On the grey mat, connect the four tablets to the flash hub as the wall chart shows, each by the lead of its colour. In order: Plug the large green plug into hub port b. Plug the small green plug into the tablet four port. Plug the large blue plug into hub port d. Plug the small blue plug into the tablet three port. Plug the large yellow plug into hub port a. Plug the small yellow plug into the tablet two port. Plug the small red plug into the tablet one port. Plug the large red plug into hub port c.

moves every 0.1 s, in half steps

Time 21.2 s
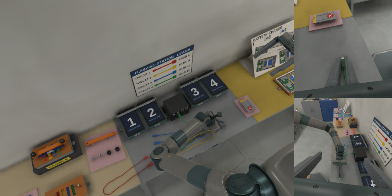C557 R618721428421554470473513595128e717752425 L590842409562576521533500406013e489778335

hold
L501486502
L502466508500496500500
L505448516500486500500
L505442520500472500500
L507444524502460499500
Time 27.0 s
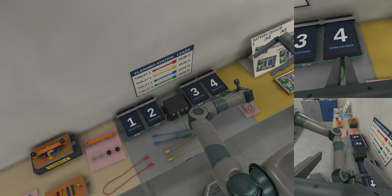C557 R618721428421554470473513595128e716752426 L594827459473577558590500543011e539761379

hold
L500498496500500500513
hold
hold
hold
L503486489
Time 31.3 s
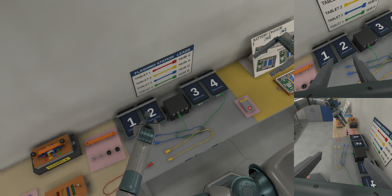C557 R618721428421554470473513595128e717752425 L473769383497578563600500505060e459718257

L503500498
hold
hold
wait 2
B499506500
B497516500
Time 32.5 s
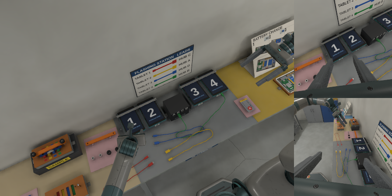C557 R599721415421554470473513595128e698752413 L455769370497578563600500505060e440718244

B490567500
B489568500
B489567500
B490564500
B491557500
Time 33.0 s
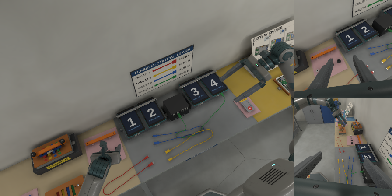C557 R568721393421554471473513595128e670752393 L424769348497578563600500505060e412718225

B492549500
B494540500
B496529500
B497516500
hold
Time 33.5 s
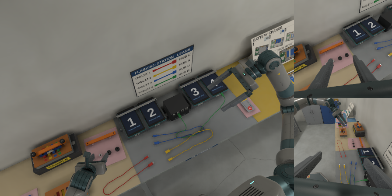C557 R554721385421554471473513595128e654752382 L410769339498578563600499505060e396718214

hold
hold
hold
hold
hold
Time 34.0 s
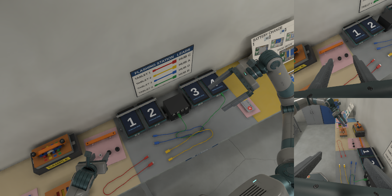C557 R555721385421554470473513595128e654752382 L411769340497578563600500505060e396718214

hold
hold
hold
R490522499502500499493
R473548497502502496481
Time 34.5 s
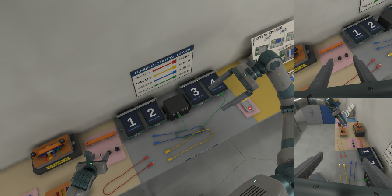C557 R555722385421554471473513596110e654752382 L411769340497578563600500505060e396718214

R453584495504502495500
R440606496506502494489
R433622495507502492500
R429628497507504492488
R429632497507504492500
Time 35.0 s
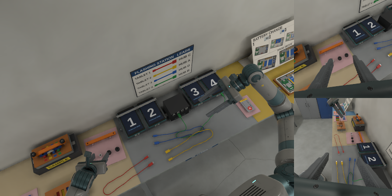C557 R542744385424559474476511596086e650763380 L411769340497578563600500505060e396718214

R426632496507504492488
R428632495508504491500
R426630496508504491488e450568478
R429630497508504491500
R427630498508504493488
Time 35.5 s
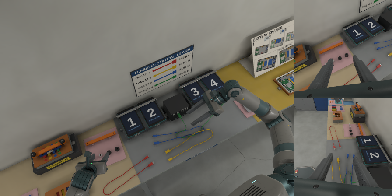C557 R527770384427565479478508597050e642776376 L411769340497578563600500505060e396717214

R429630497507504492500
R428632495507504492489
R427630498508504491500
R427630498508504491491
R427628498509504492500
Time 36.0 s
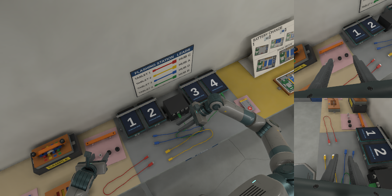C557 R512797384431570483480504598030e632787370 L411769340497578563600500505060e396717214

R426628496509504492500
R427626498509504492500
R429618497507506492500e432546470
R439600498505504493500e438538473
R451576498504504495500
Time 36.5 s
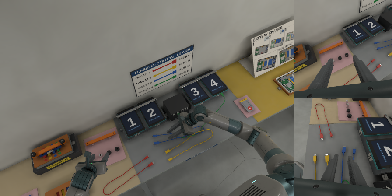C557 R498820384434574488483501599030e619796365 L411769340497578563600500505060e396718214

R469546499
R486522499
hold
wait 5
R504498500
hold
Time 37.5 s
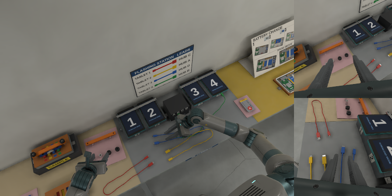C557 R495825384434575489484500599030e616798363 L411769340497578563600500505060e396718214

hold
R487502498
R470508496
R447522492
R433538488
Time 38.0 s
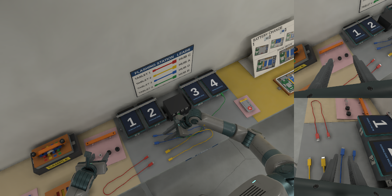C557 R491826383434575489484500599030e612799363 L411769340497578563600500505060e396718214

R435554487502498499500
R444566491
R459566493
R471560494
R481544495
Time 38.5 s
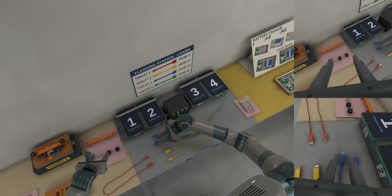C557 R480838382435575489483500599030e603801359 L411769340497578563600500505060e396718214

R488530495
hold
R499506498
hold
hold
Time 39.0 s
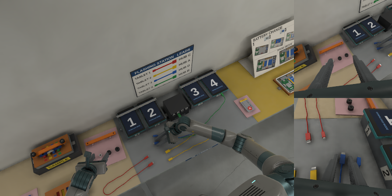C557 R478842381435575489483500599030e601802358 L411769340497578563600500505060e396718214

hold
R502498499500500500470
hold
hold
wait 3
R506484503500502500500
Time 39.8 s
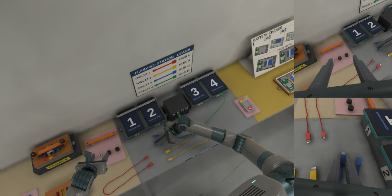C557 R478842381435575489483500599015e601802358 L411769340497578563600500505060e396718214

R513460506500506500500
R523434512500516500500
R535414517500528500500e524500502
R548408519500540500500
R560410521500548500500
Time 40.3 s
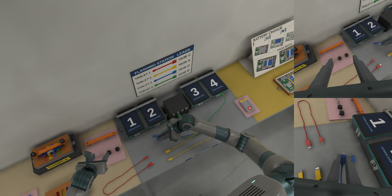C557 R482831384434575497495500600015e605802359 L411769340497578563600500505060e396718214

R576424521500552500500
R592442519501552502500
R604464516501552502500
R611482521500552500500
R612492530500552500500
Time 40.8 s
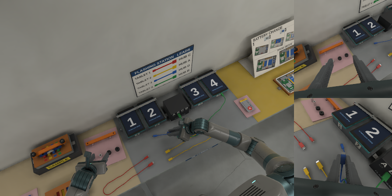C557 R502820388438575523534500594015e616806353 L411769340497578563600500505060e396718214

R609498545500552500500
R605500557500552500500
R600502569500552500500e533514469
R595502577500552500500
R592502583500552500500
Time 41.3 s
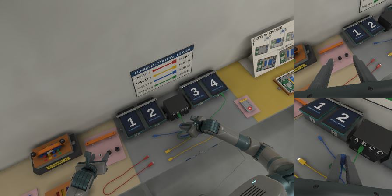C557 R522820400449575542564501577015e626809347 L411769340497578563600500505060e396718214

R587502586502552499500e510502494
R581504589502552499500e534468536
R567512588502550499500e558422589
R549524585500548500500e567376632
R531534574500538500500e550376626
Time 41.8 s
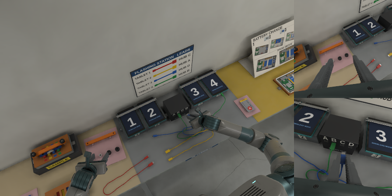C557 R534823418467575558586500550015e634801356 L411769340497578563600500505060e396718214

R515534558498526501500e522408591
R506526538498514501500e503448549
hold
hold
hold
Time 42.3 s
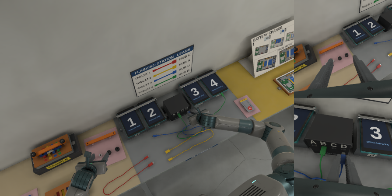C557 R535827424472575560591500542015e637789367 L411769340497578563600500505060e396717214

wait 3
R501498502
R499498503499500498500
R497498506497502499500
R496498509
R494498510
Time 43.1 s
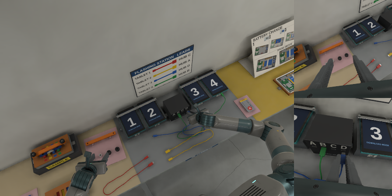C557 R535827425473576559591500542015e635789368 L411769340497578563600500505060e396717214

R495498512
R496498514
R496498514
R495498515
R494498517
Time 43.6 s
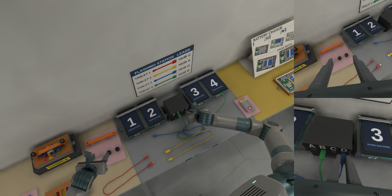C557 R533827427473576559591500542015e634788369 L411769339497578563600500505060e396717214

R493498520
R494498522
R496498521503500501500
R497498515
hold
